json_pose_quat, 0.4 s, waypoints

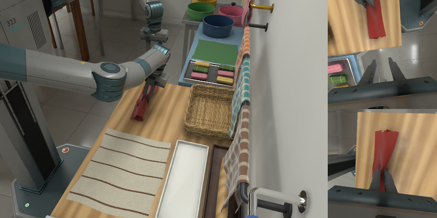R 492 194 846, -25 0 -97, 97 0 -25, 13. L 471 414 927, 1 0 -100, -100 0 -1, 44. Base. Camera 779 -694 1616, -16 73 -67, 97 24 3
{"right": {"position": [0.492, 0.194, 0.846], "rotation": [0.088, -0.702, -0.701, 0.089], "gripper": 0.013}, "left": {"position": [0.471, 0.414, 0.927], "rotation": [0.001, -0.706, 0.709, -0.004], "gripper": 0.044}, "base": [0.000, 0.000, 0.000]}

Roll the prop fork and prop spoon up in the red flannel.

{"right": {"position": [0.493, 0.192, 0.868], "rotation": [0.070, -0.704, -0.703, 0.068], "gripper": 0.010}}
